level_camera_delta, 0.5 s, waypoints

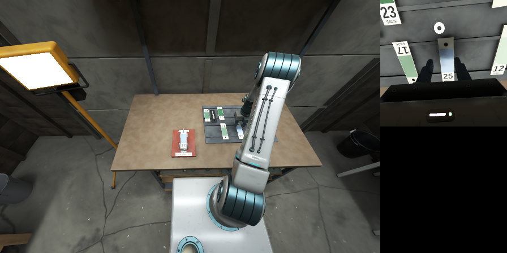R 332 736 547, -1 100 0, 100 1 3, 45. Base. Camera 795, 0 81 59, 100 0 0

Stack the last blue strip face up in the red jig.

R508506505500501500500 B500500500
